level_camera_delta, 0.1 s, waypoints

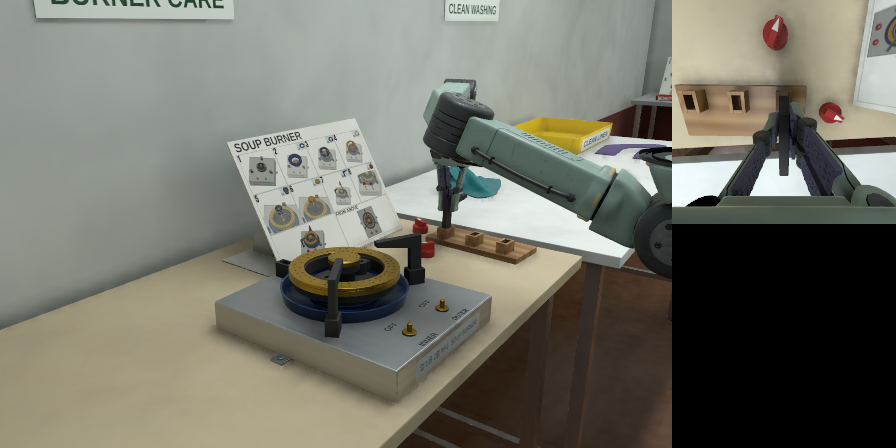R 259 386 1338, -4 100 -5, -75 0 67, 11. Base. Camera 479, 0 31 95, 100 1 0

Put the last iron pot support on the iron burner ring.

R500440500500501500489 B500500500
